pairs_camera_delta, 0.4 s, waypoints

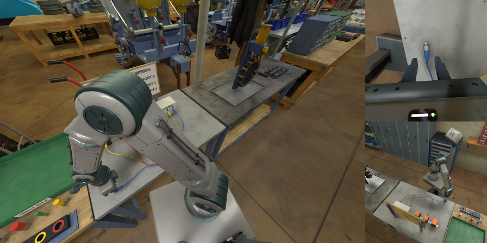R -325 311 586, 0 66 75, -60 -60 53, 36. Base. Camera 706, 0 -66 -75

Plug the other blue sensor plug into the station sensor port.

position x=+1 y=+29 z=+37 rotation rx=+0.0 ry=-0.4 rz=+0.3 | base forward=+0 left=+0 turn_left=+0.0
